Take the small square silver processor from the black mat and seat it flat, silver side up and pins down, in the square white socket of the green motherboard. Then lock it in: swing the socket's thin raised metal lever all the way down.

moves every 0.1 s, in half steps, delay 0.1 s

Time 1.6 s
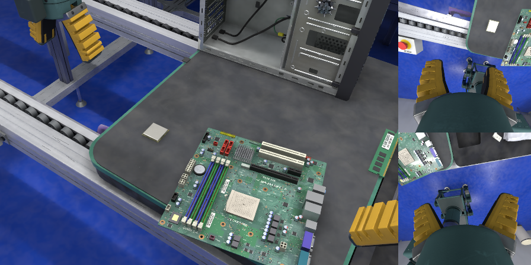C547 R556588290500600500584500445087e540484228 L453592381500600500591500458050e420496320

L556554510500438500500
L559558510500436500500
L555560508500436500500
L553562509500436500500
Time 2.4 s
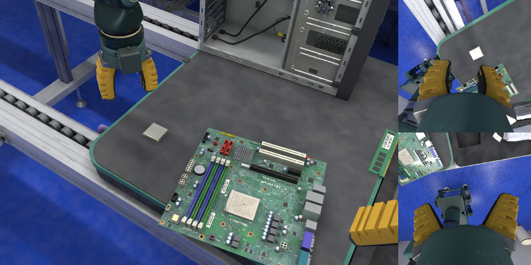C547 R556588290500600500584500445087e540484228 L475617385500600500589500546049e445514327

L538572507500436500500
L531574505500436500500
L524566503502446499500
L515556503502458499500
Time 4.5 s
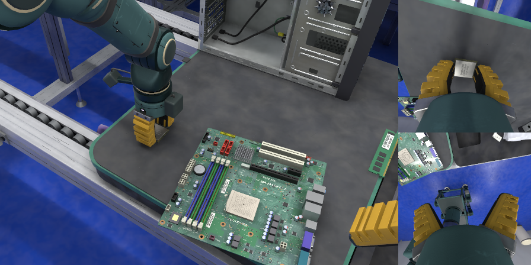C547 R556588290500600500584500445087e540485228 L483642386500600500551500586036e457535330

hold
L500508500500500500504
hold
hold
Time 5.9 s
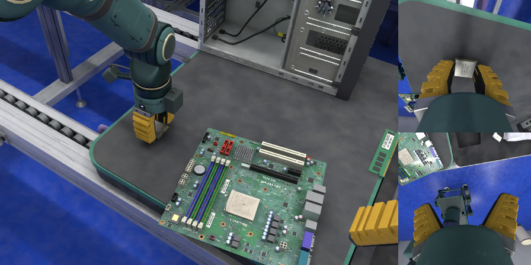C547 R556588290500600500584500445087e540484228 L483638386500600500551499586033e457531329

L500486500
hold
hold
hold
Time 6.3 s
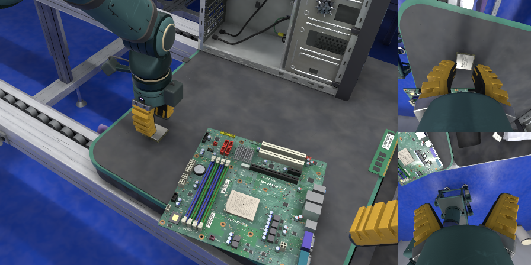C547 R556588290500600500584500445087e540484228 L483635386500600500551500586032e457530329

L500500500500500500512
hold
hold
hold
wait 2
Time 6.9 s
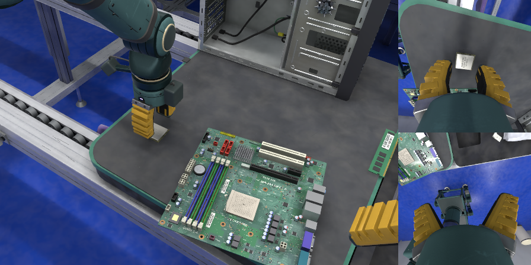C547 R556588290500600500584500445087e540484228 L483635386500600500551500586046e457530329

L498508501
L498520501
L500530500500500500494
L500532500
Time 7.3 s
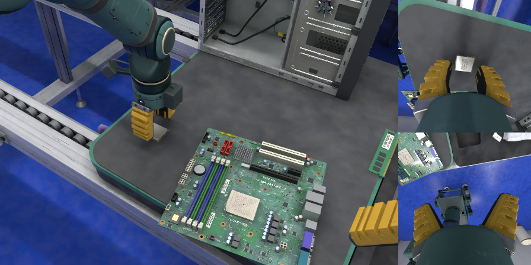C547 R556588290500600500584500445087e540484228 L483639386500600500551500586046e457532330

L502526499
L500520500
L500512500
hold
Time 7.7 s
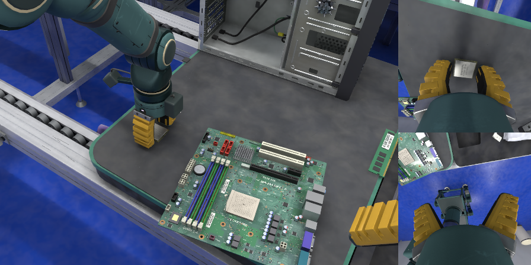C547 R556588290500600500584500445087e540484228 L483642386500600500551500586046e458535330

L500508500500500500492
hold
L500510500500500500487
hold
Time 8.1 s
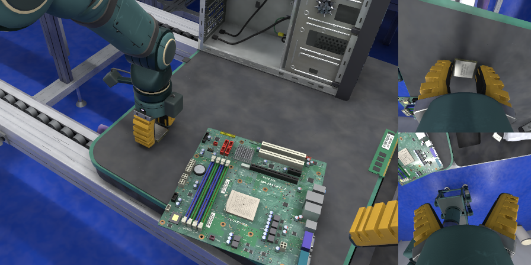C547 R556588290500600500584500445087e540484228 L483642386500600500551500586037e458535330

L500510500
hold
L500510500500500500494
hold
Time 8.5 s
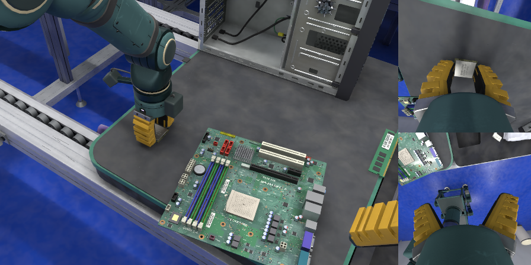C547 R556588290500600500584500445087e540485228 L483642386500600500551500586035e458535330

hold
L500502500
L500494500
L500482500
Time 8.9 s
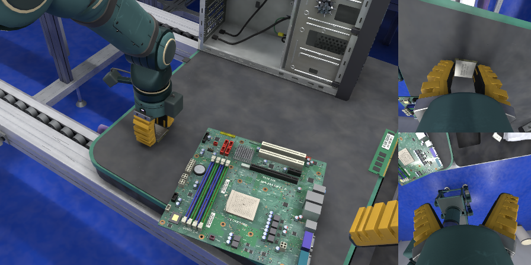C547 R556588290500600500584500445087e540485228 L483642386500600500551500586035e457535330

L500470500
L500470500
L500474500
L500486500
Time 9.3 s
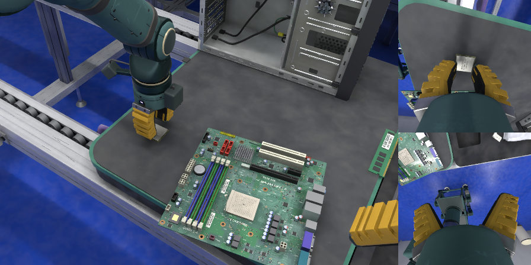C547 R556588290500600500584500445087e540484228 L483636386500600500551500586030e457530329

hold
hold
hold
L500500500500500500517
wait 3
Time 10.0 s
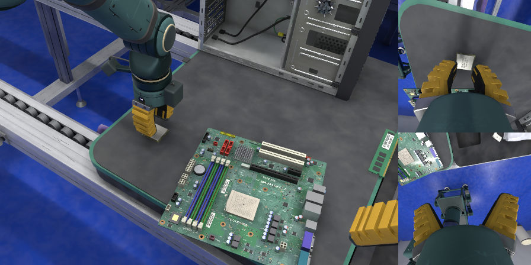C547 R556588290500600500584500445087e540484228 L483636386500600500551500586030e457530329

hold
hold
hold
L500510500
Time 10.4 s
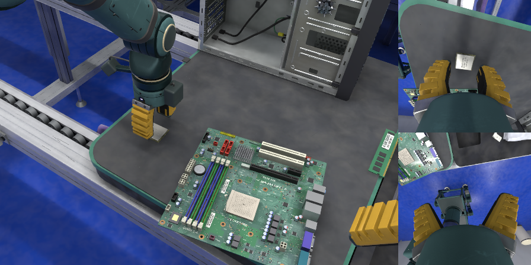C547 R556588290500600500584500445087e540484228 L483635386500600500551500586049e457530329

L500522500
L500532500
L500532500
L500524500
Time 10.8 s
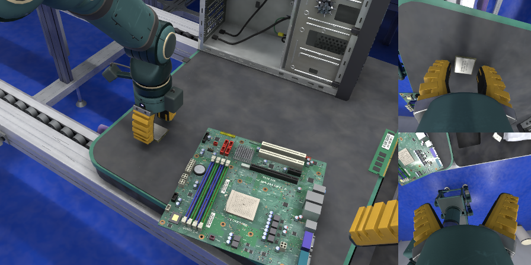C547 R556588290500600500584500445087e540484228 L483641386500600500551500586049e457534330

hold
hold
L500500500500500500484
hold
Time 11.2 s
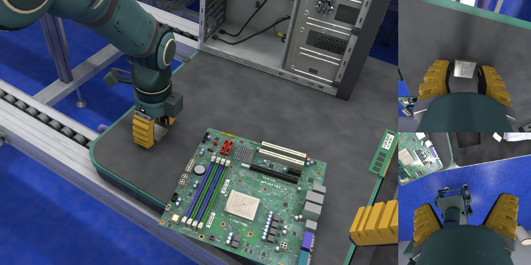C547 R556588290500600500584500445087e540484228 L483642386500600500551500586049e458535330

hold
hold
hold
L498502501500504500500
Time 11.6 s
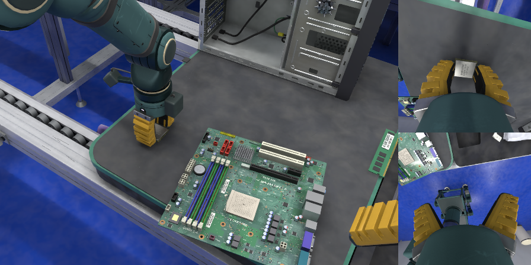C547 R556588290500600500584500445087e540484228 L483642386500600500551500586036e458535330

L496502501500512500500
L493502504500524500500
L488502508500532500500
L485502510500536500500
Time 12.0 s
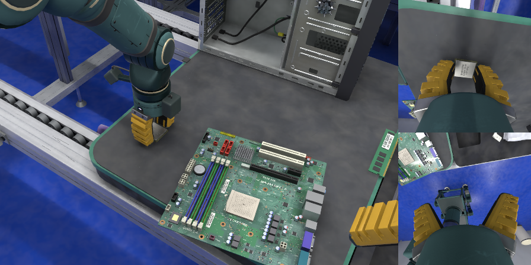C547 R556588290500600500584500445087e540484228 L482642387500600500563500578036e456535331

L485502510500538500500
L485502510500538500500
L485502510500538500500
L485502510500536500500
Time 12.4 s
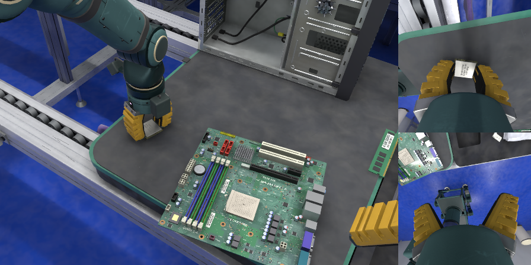C547 R556588290500600500584500445087e540484228 L479642389500600500582500558036e452536333

L484502509500536500500
L487502509500536500500
L485502510500538500500
L485502510500538500500
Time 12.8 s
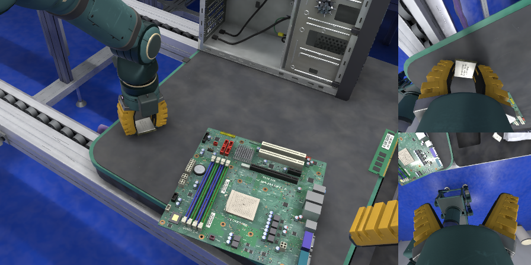C547 R556588290500600500584500445087e540484228 L476642391500600500594500534036e448536335

L484502509500536500500
L487502509500536500500
L487502509500536500500
L485502510500538500500
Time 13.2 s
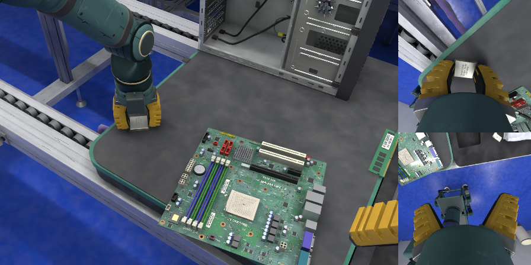C547 R556588290500600500584500445087e540484228 L473642393500600500600500508036e444537337

L485502510500538500500
L485502510500538500500
L487502509500536500500
L485502507500536500500
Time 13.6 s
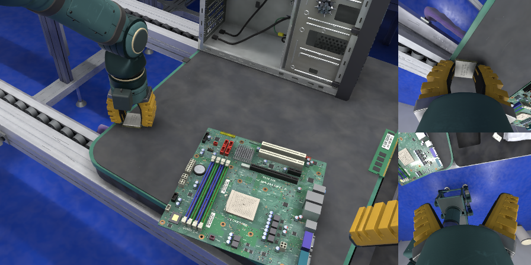C547 R556588290500600500584500445087e540484228 L470642395500600500598500480036e440538338

L484502509500538500500
L485502510500536500500
L485502510500536500500
L488502508500532500500
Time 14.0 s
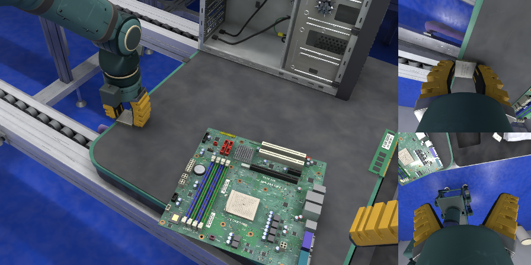C547 R556588290500600500584500445087e540484228 L467642397500600500589500455036e436539339

L491502505500524500511
L497502503500514500500
hold
hold
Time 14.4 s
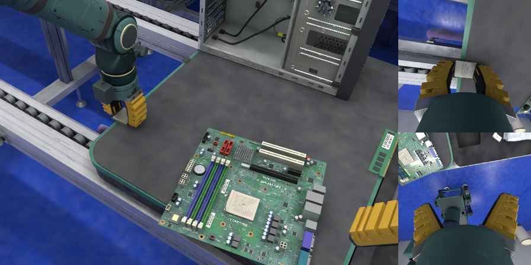C547 R556588290500600500584500445087e540484228 L466642397500600500583500445048e435540340

L502500499500500500500
hold
L500500500
hold
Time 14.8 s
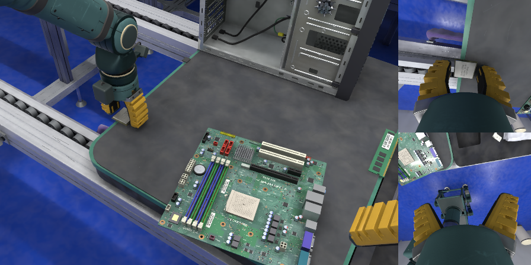C547 R556588290500600500584500445087e540484228 L466642397500600500583500445048e435540340

hold
L500500500495498491496
L497502500488498484500
L496504501491498487500
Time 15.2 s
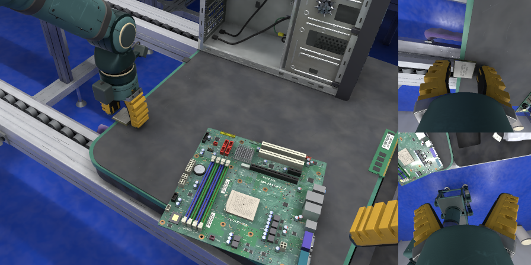C547 R556588290500600500584500445087e540484228 L466642397505600496584493445049e432541341

L498506501
hold
L500502500
L500502500500500500486
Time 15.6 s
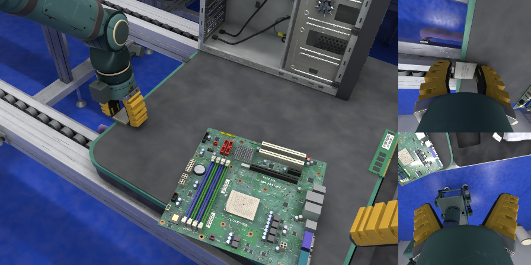C547 R556588290500600500584500445087e540484228 L466643397508600495584490446047e431542341

hold
hold
hold
L496502501500500500495
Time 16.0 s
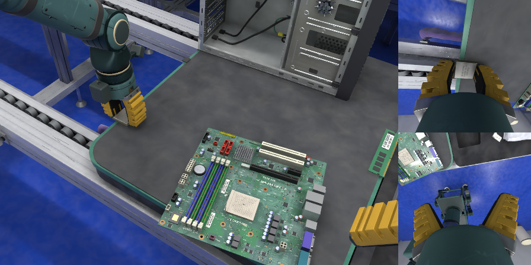C547 R556588290500600500584500445087e540484228 L466643397509599495583490446037e431542341

hold
hold
hold
L500496500
L502488499
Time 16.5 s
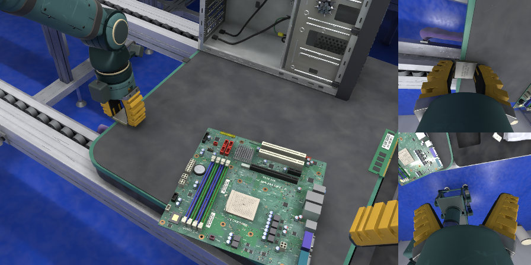C547 R556588290500600500584500445087e540485228 L466643397509599495583490446037e430542341

L509478495
L516472488
L530470482
L534474478
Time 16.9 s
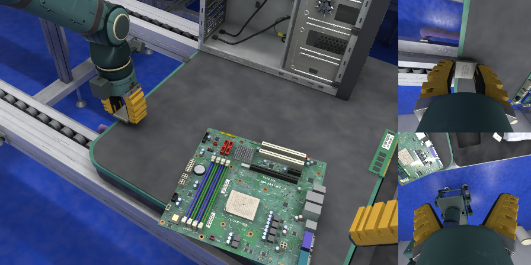C547 R556588290500600500584500445087e540484228 L468638396508600495583490446037e432537340

L524482485
hold
hold
hold
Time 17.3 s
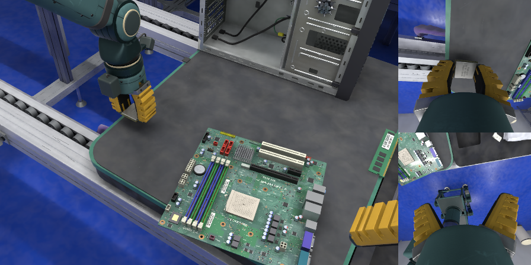C547 R556588290500600500584500445087e540484228 L472635393508600495583490446037e433535339

L507490496501512502500
L518480490501528502500
L537468476501546502500
L552466463501556502500
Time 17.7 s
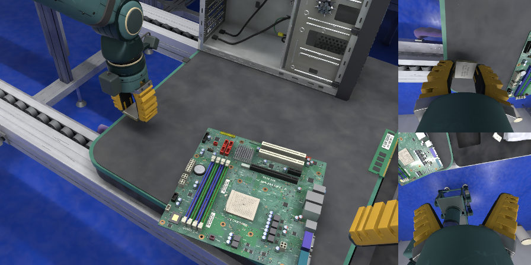C547 R556588290500600500584500445087e540484228 L474633392507600494576491435037e434532338

L573474450503562503500
L585486442503562503500
L592498436503562503500
L595500436504564502500
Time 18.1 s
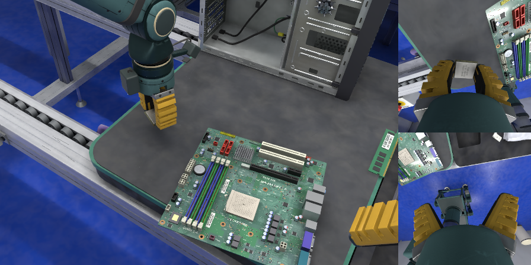C547 R556588290500600500584500445087e540484228 L490628381503600494540493409037e443529334

L591500437503562500500
L592500436503562500500
L591500437504562499500
L594502437504560499500
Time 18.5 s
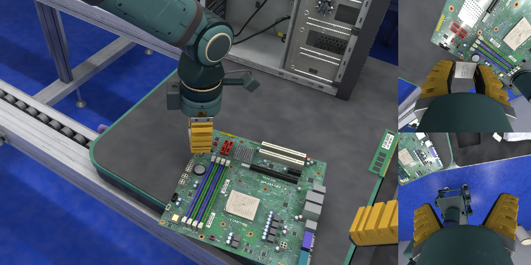C547 R556588290500600500584500445087e540484228 L509628367500600496496496400037e454529330

L591502434504550499500e551516480
L582508429502536499500e548514477
L543520431502520499500e537504481
L507534435
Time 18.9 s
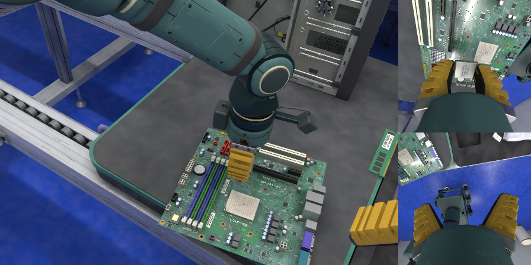C547 R556588290500600500584500445087e540485228 L526629353499600498464498407037e464532325

L486538451
L487534466
L491528484
L496520493
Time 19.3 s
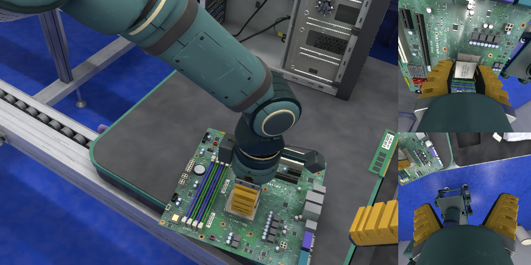C547 R556588290500600500584500445087e540484228 L525637343500600499463499407037e466532324

L499510498
hold
hold
hold
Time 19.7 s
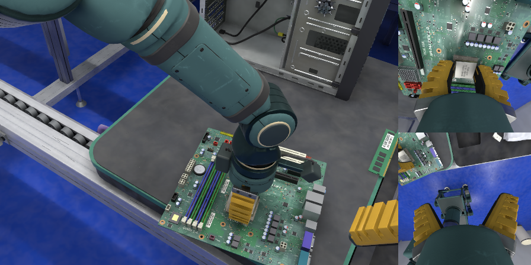C547 R556588290500600500584500445087e540484228 L524639343500600499463499407037e466532324

L498502501
L498506501
L498506501
hold
hold
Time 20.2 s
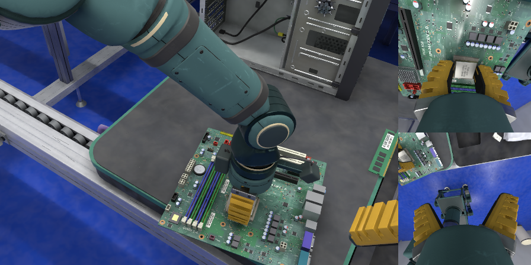C547 R556588290500600500584500445087e540484228 L524640343500600499463499407037e466533324

L500502500
L500506500
L500506500
L500504500
hold
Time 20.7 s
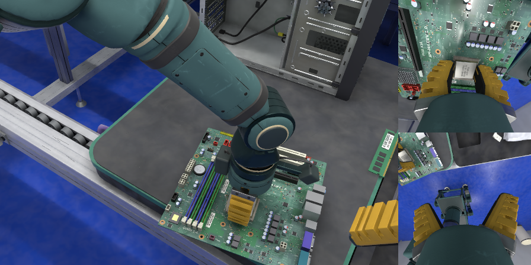C547 R556588290500600500584500445087e540484228 L524641343500600499463499407037e466534324

hold
L500502500498500501510
L500502500498500501504
hold
hold
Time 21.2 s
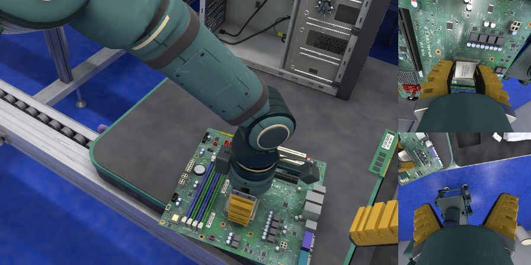C547 R556588290500600500584500445087e540484228 L524641343499600498463498407042e466534325

hold
hold
L500478500500500500507
L500456500
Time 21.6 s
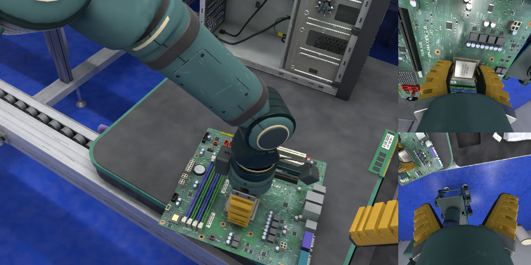C547 R556588290500600500584500445087e540485228 L524641343499600498463498407041e466533325

L504432502502500499500
L501426504504500499500
L485432513
L460450518
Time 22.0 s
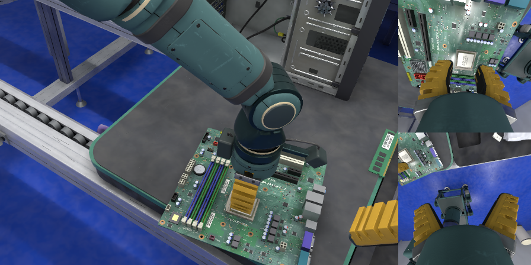C547 R556588290500600500584500445087e540484228 L524627344500600500463500407050e462523323

L440476523
L436498524
L452526518
L475538511
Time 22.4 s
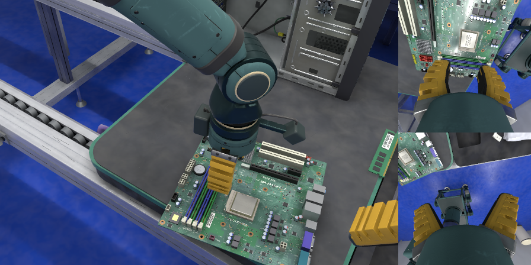C547 R556588290500600500584500445087e540484228 L513623348500600500463500407050e454519326

L488532505
L497510503
hold
hold
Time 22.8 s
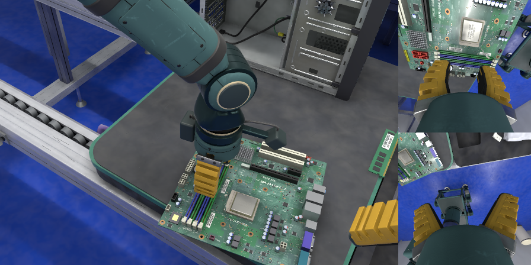C547 R556588290500600500584500445087e540484228 L510628349500600500463500407050e454521327

L510504496
L520508493
L534512487
L544512483
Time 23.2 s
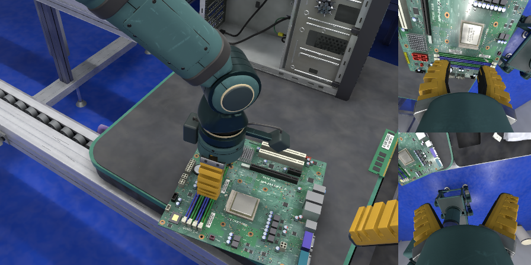C547 R556588290500600500584500445087e540484228 L513630348500600500463500407050e457523326

L547516481
L545518482
L545522482
L542524485
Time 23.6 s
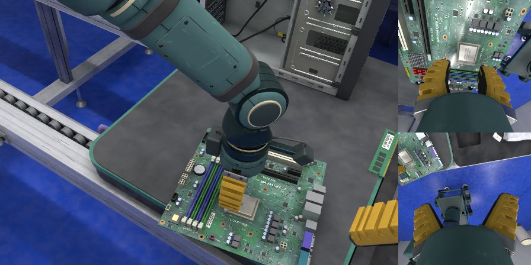C547 R556588290500600500584500445087e540484228 L523633345500600500463500407050e465528324

L536526487
L526526491
L516522494
L507516496
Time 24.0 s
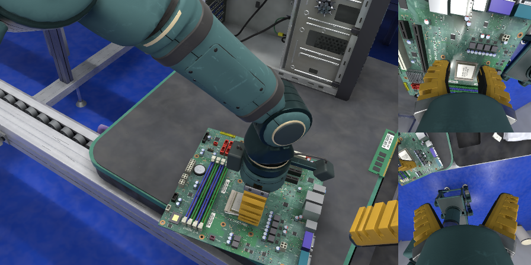C547 R556588290500600500584500445087e540484228 L529638342499600500463500407050e470534322

hold
L500502500
L500500500
hold
L500498500
L500482500
